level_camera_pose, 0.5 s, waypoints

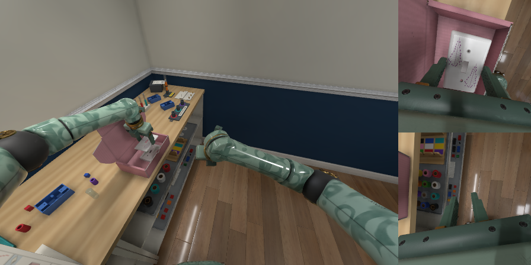R 32 473 346, -13 88 45, 99 12 4, 26. L -269 489 463, 4 99 12, 96 0 -28, 69. Base. Head -2 43. Camera 593, 0 68 73, 100 0 0
R508618337487588545599512504026 L433622366504599512596500472069 B500500500 E500500

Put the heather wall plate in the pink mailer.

L433636366504599512596500472058 E501500
